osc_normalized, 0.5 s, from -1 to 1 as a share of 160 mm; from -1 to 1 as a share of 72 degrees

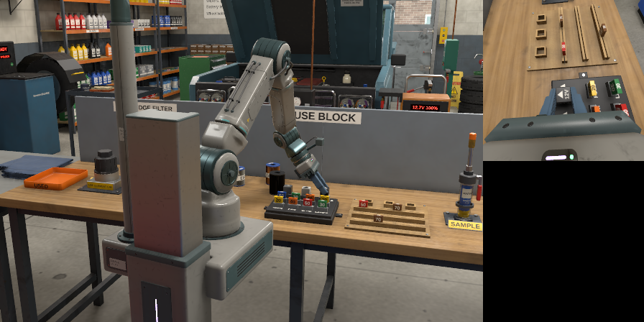R 562 -148 60, 9 -61 -79, -99 -16 1, 27. Base. Camera -1037 -627 615, 86 43 -27, 44 -90 0

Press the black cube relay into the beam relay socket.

[0.001, 0.003, 0.011, 0.002, -0.002, 0.000, 1.00, 0.000, 0.000, 0.000]
